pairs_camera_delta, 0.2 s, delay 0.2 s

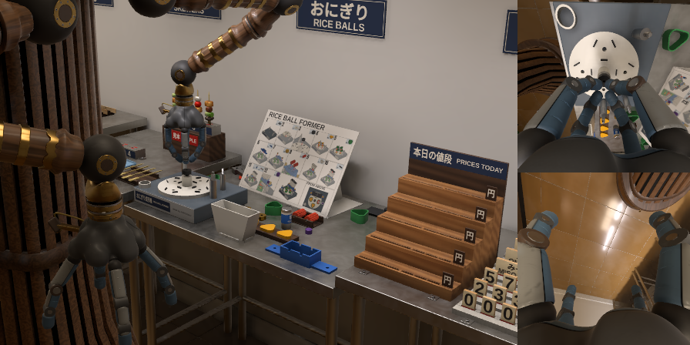R -265 243 1262, -1 95 32, 92 -12 37, 195, tips 0 -110 179, 109 0 179, 0 109 179, -109 0 179. L -242 -51 2330, -1 95 33, -7 -33 94, 14, tips 0 17 179, 17 0 179, 0 -17 179, -17 0 179. Base. Camera 883, 1 -95 -33

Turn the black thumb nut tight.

R: position x=+0 y=+0 z=+0 thumb thumb_x=+0 thumb_y=+0 thumb_z=+0 middle middle_x=+0 middle_y=+0 middle_z=+0 ring ring_x=+0 ring_y=+0 ring_z=+0 | L: position x=-1 y=+10 z=+4 rotation rx=+0.2 ry=-13.0 rz=-4.5 grip=+1 thumb thumb_x=+0 thumb_y=+0 thumb_z=+0 index index_x=+0 index_y=+0 index_z=+0 middle middle_x=+0 middle_y=+0 middle_z=+0 ring ring_x=+0 ring_y=+0 ring_z=+0 | base forward=+0 left=+0 turn_left=+0.0
